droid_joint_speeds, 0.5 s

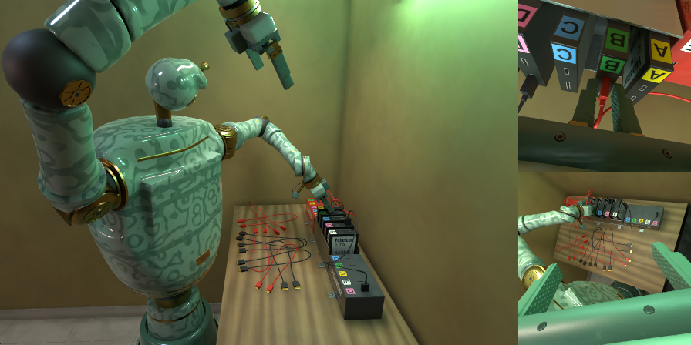R joints 149 23 -86 80 -65 94 -8, 366 21 691, 11 62 -78, 80 -52 -29, 110. L joints 83 98 -102 128 58 -66 97, 387 489 173, 48 26 -84, -49 87 -1, 19. Torso joints 334. Base. Camera 645 -542 700, -46 82 -34, 88 48 -2

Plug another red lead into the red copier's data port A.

[0.00, 0.00, 0.00, 0.00, 0.00, 0.00, 0.00, 0.00, 0.25, 0.33, 0.24, 0.41, 0.55, -0.45, -0.11, 0.83, 0.001, 0.000, 0.000, 0.000]
